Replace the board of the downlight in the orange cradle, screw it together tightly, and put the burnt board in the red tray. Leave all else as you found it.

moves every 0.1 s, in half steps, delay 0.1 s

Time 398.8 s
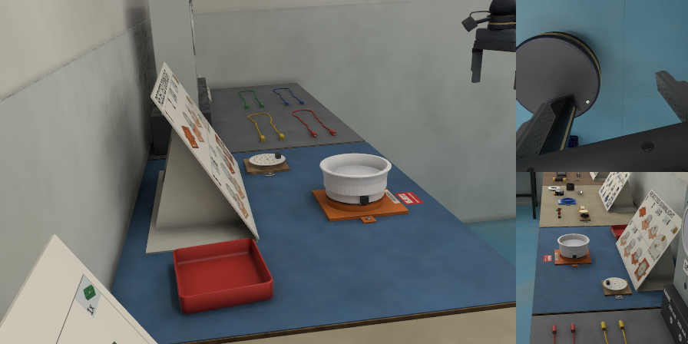C520 R641564550501600500455500589110e691454504

hold
B503499500
B512497500
B523493500
B535490500
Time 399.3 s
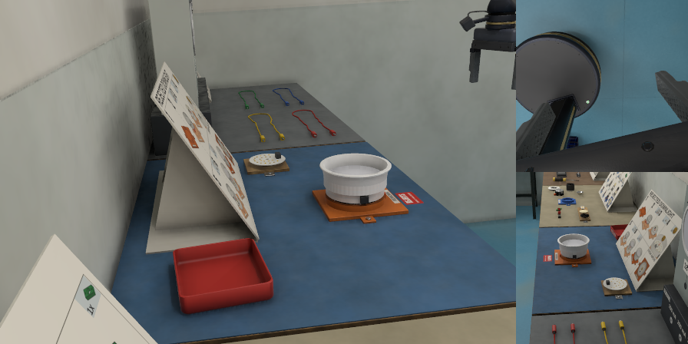C520 R638564550500600500455500589110e689454504

B544487500
B552485500
R497500500 B557484501
B561483501
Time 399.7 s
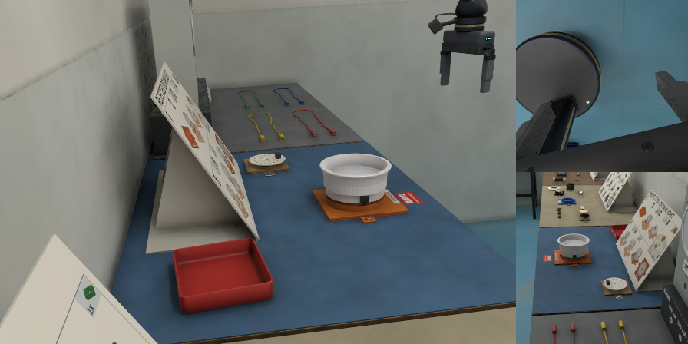C520 R617564546500600500455500589110e670454501

B562482500
B561482500
B558483500
B552485500
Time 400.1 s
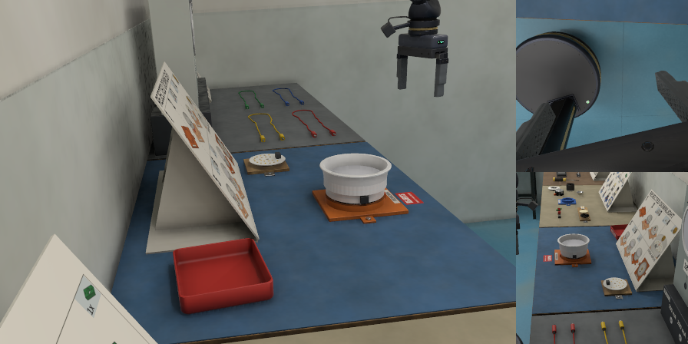C520 R589564541501600500455500589110e642454495

B544487500
B535490500
B524493500
B512496500
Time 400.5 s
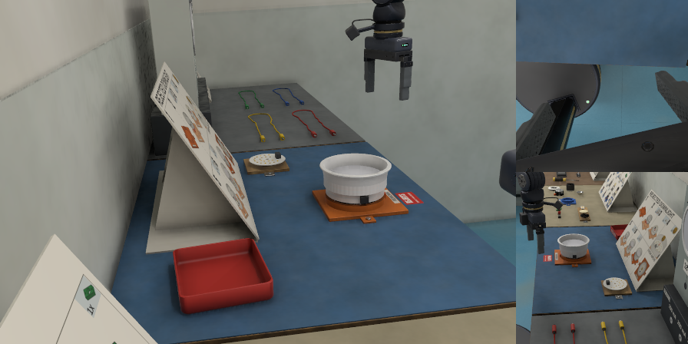C520 R571564537501600500455500589110e622454492

hold
hold
hold
hold
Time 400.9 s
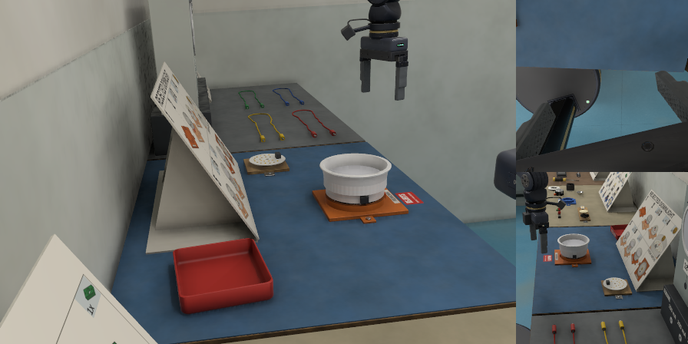C520 R570564537501600500455500589110e619454491

R492500486500542500468
R484498470500586500500
R478498456500602500500
R473500447500602500500
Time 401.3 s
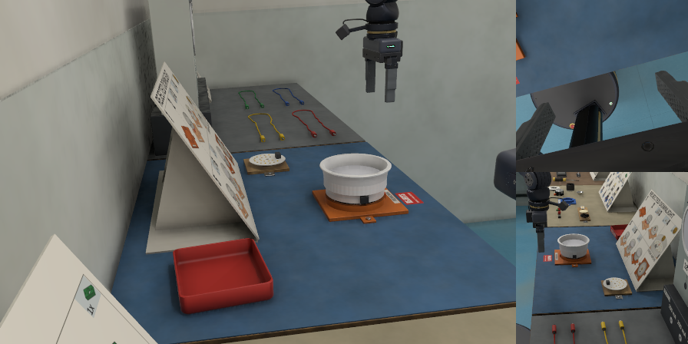C520 R567563533501600500494500600110e619453490

R466500438498602501500
R461498429498604501500
R461498426500602500500
R461498426500602500500
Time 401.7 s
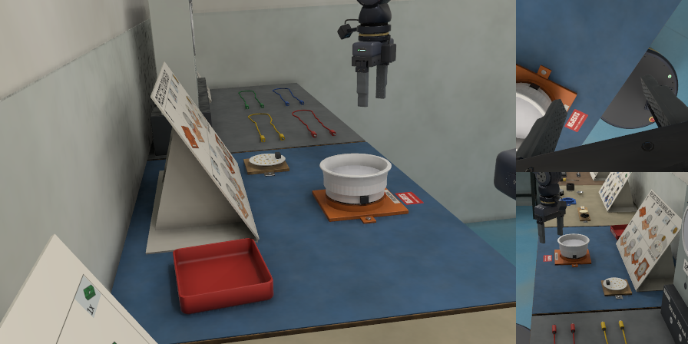C520 R560563519500600500565499576078e618453485

R459498426498604501500
R459498426498602501500
R460498424498602501500
R457498424498604501500
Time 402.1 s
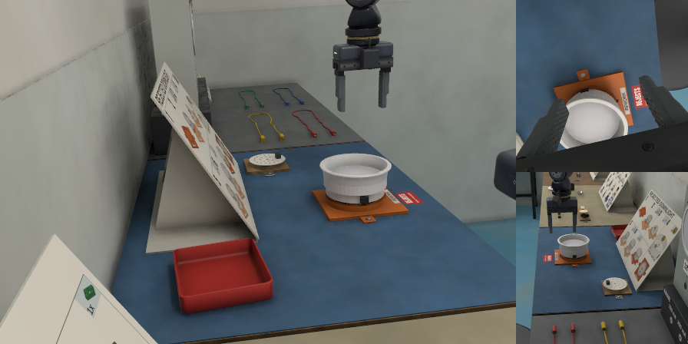C520 R551563503501600501600499509078e615453480

R459498426498604501500
R461498429498604501500
R465498436498602501500
R471498444498604501500
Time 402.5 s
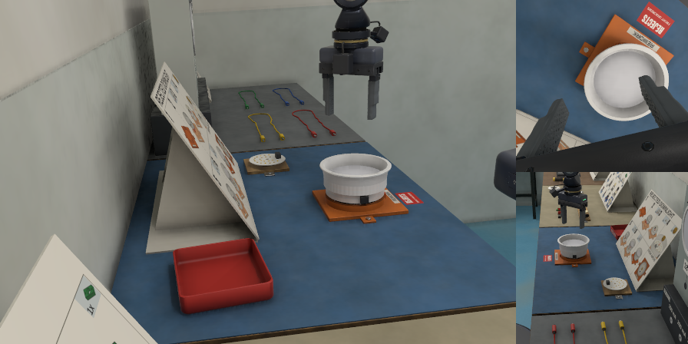C520 R542563487500600500578500437078e611454475

R477498455500604500500
R483498465499596498500
R491498482498560501500
R498498494498522501500
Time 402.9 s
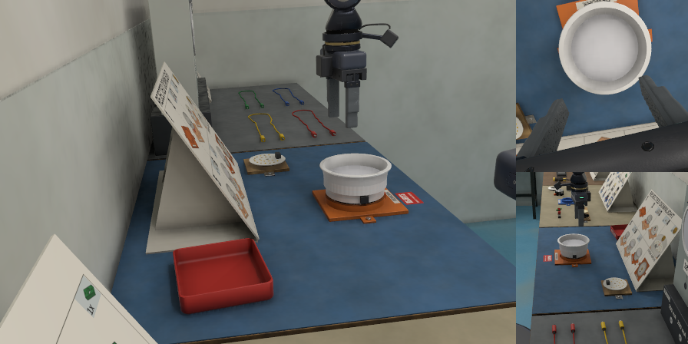C520 R537563478501600500518500402078e607455472

hold
R501500502500500500500
hold
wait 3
R524504499
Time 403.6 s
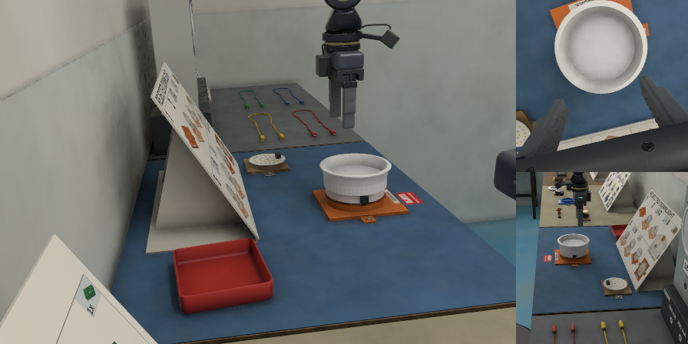C520 R537563478500600500513500401078e607455471

R543512496
R536538497
R514568499
R503576500
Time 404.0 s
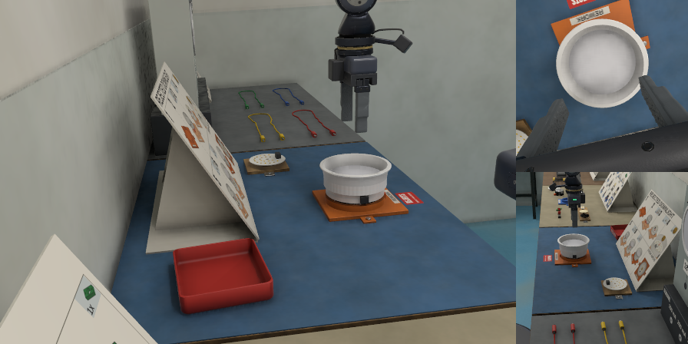C520 R544566477500600500513500401078e609454471

R500568500
R500558500
R500546500
R501534502
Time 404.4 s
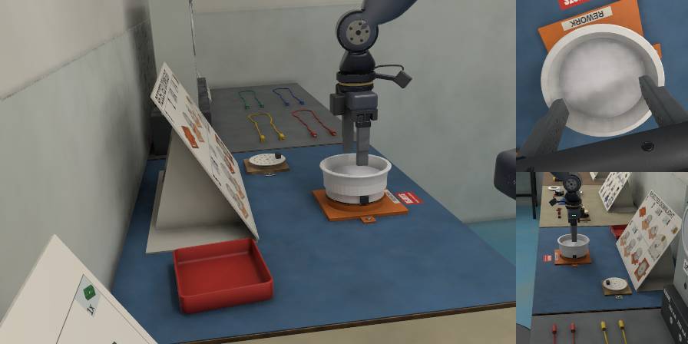C520 R544582477500600500514500401078e599459472

R503524500
R503512500
R500504500
hold
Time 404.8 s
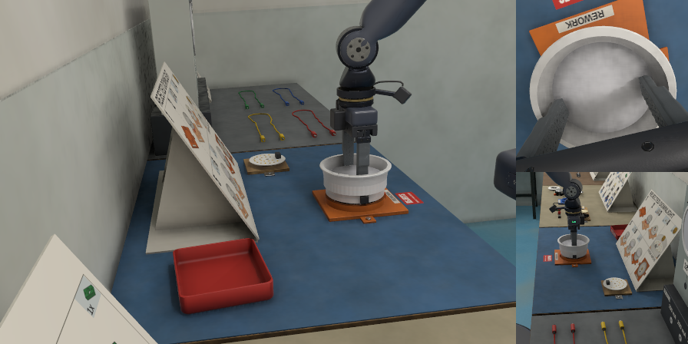C520 R544588477500600500514500401078e596461472

hold
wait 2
R503498500
hold
hold
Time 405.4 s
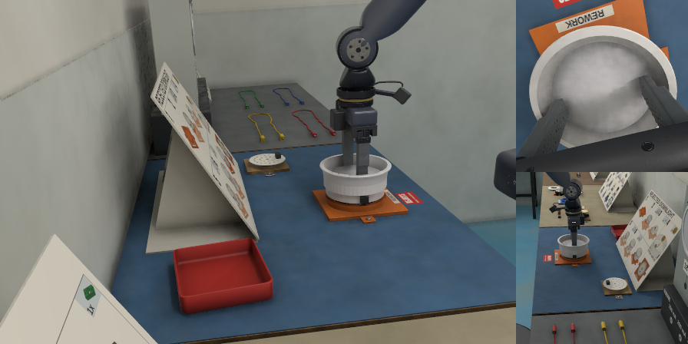C520 R544588477500600500514500401078e596461472

hold
R500498500500500500514
hold
hold
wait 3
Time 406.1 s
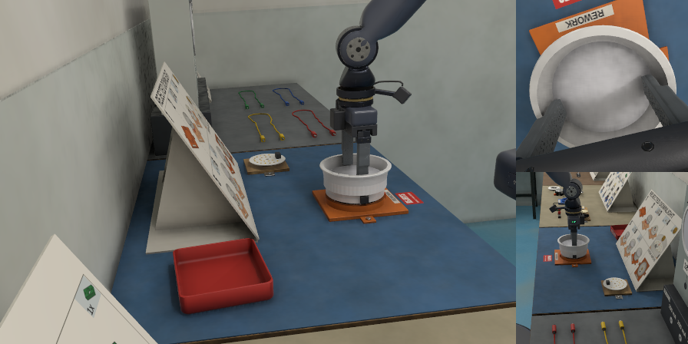C520 R544587477500600500514500401087e596461472

hold
hold
R501498502500474500500
R501498502500426500500
R501498502500390500500
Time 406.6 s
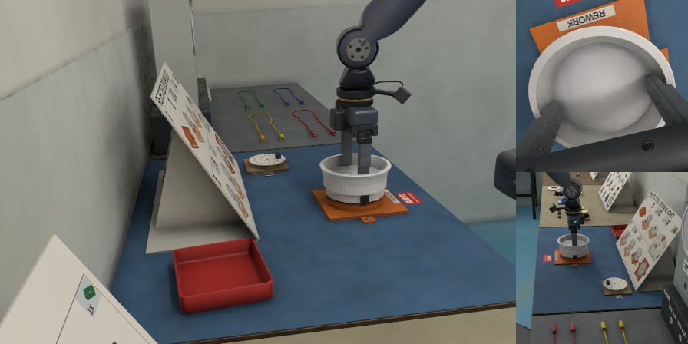C520 R544587477500600500520500402089e596461472

R500498503500380500500
R500498503501380502500
R501498502501380502500
R501498502500378500500
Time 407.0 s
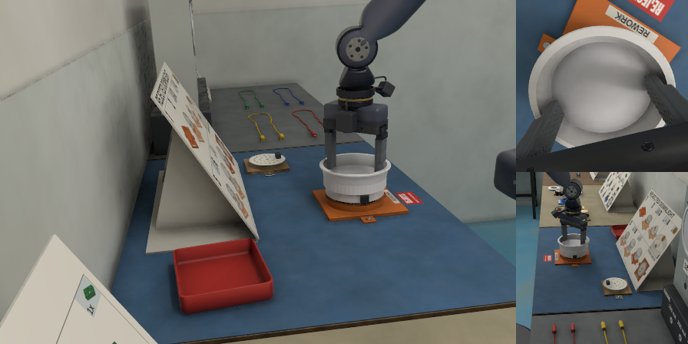C520 R544587477500600500587500450089e596461472

R501498502500380500500
R501498502500380500500
R501498502501382502500
R501498502501380502500
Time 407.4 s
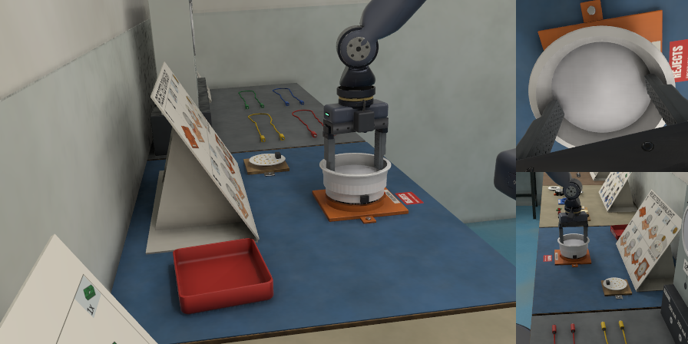C520 R544587477500600500593500537089e596461472

R501498502503382500500
R500498503502382499500
R500498503500380500500
R501498502501382502500
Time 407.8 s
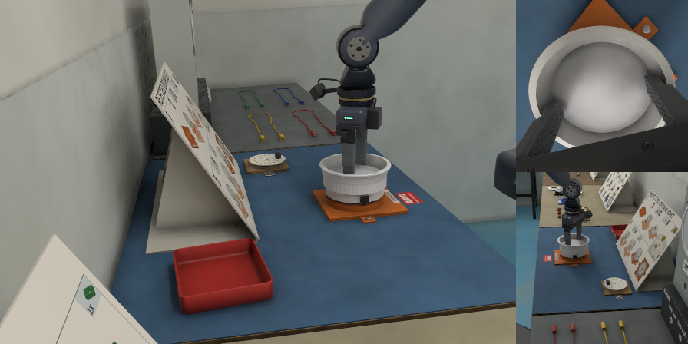C520 R544587477500600500528500596089e596461472

R500498500501382502500
R500498500503380500500
R501498502501380502500
R501498502500380500500
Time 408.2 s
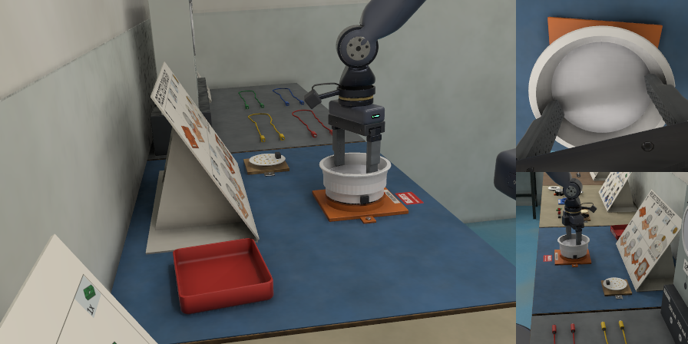C520 R544587477500600500443500582089e596461472

R501498502500382500500
R500498500501380502500
R501498502501382502500
R501498502501382502500
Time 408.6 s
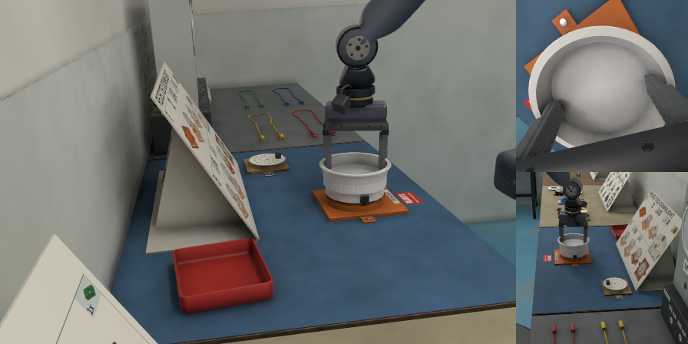C520 R544587477500600500400500506089e596461472

R500500500500382500500
R500500500500380500500
R500498500500380500500
R501498502498406501500
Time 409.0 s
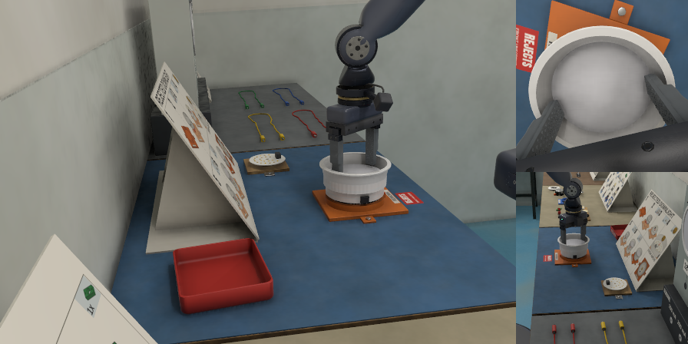C520 R544587477501600500433501426089e596461472

R501500502498456501500
hold
hold
R503500500500500500490
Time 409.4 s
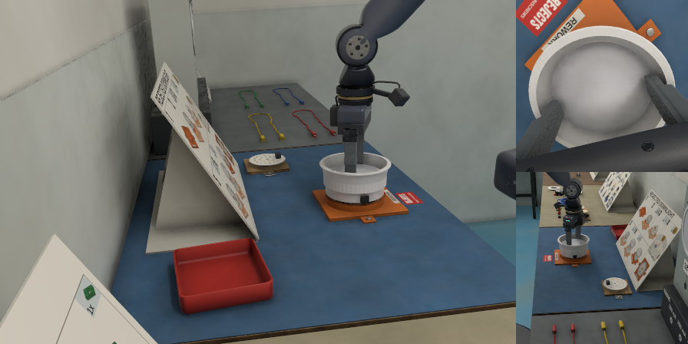C520 R544587477500600500469500405089e596461472

hold
hold
R500500500
R500500500500508500500
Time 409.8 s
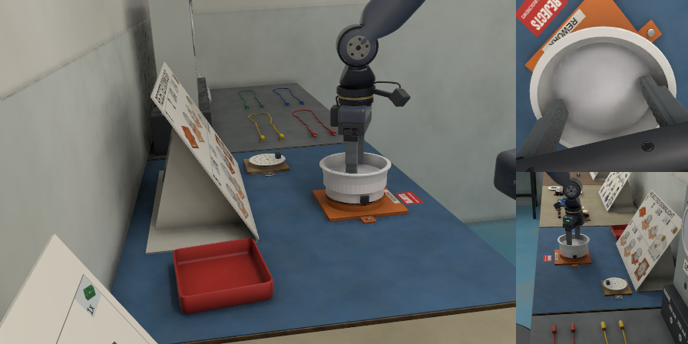C520 R544587477500600500470500405079e596461472

R500498500500550500500
R500498500500594500500
R500498500500616500500
R500500500500620500500
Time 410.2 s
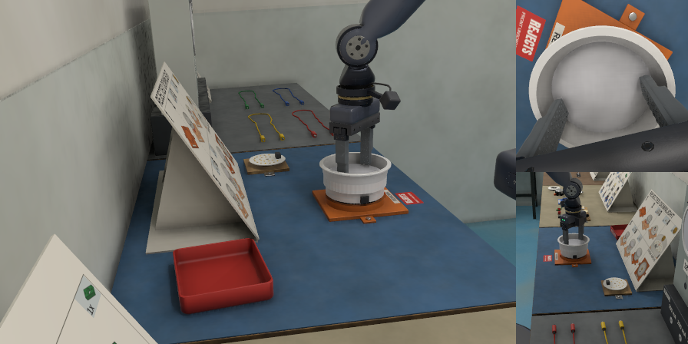C520 R544587477500600500430500429079e596461472

R501500502500620500500
R503500500500620500500
R503500500500620500500
R500498500500620500500
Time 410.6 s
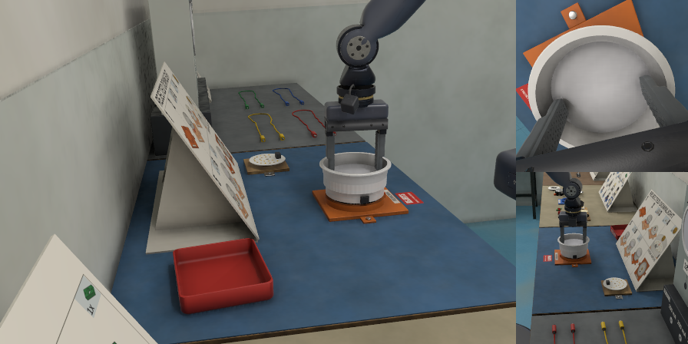C520 R544587477500600500401500511079e596461472

R500498500499620498500
R500500500499620498500
R500500500500618500500
R500500500500612500500
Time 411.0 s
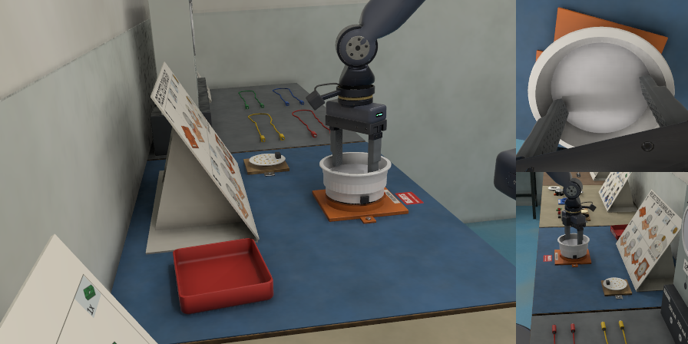C520 R544587477500600500446500584079e596461472

R503498500500572500500
hold
hold
R500500500
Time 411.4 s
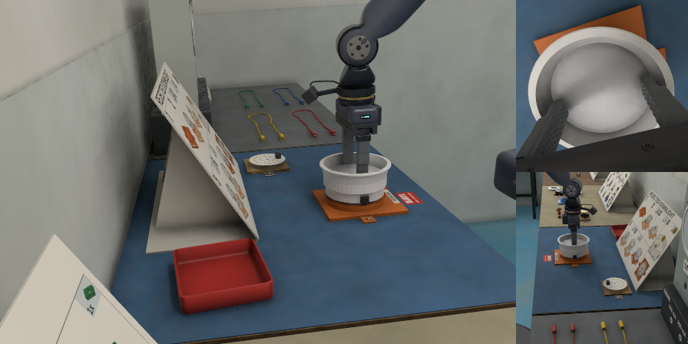C520 R544587477500600500486500599079e596461472

R500500500500500500500
hold
R500500500500500500513
hold
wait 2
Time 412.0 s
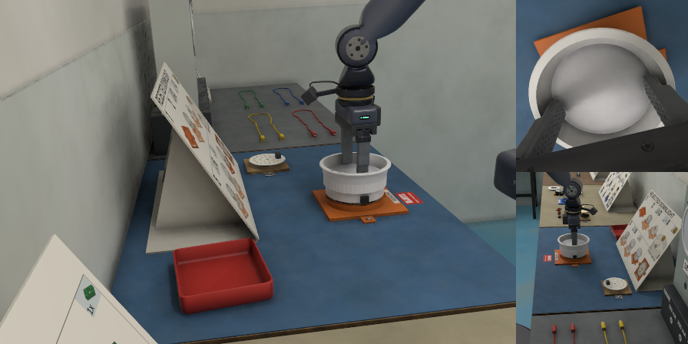C520 R544587477500600500486500599087e596461472

hold
hold
R501498502500472500500
R501498502500426500500
R501498502500394500500
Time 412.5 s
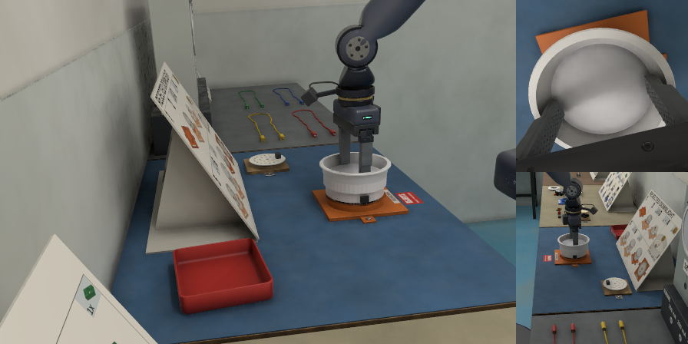C520 R544587477500600500471500596089e596461472

R501498502500382500500
R501498502500380500500
R501498502501382502500
R501498502501380502500
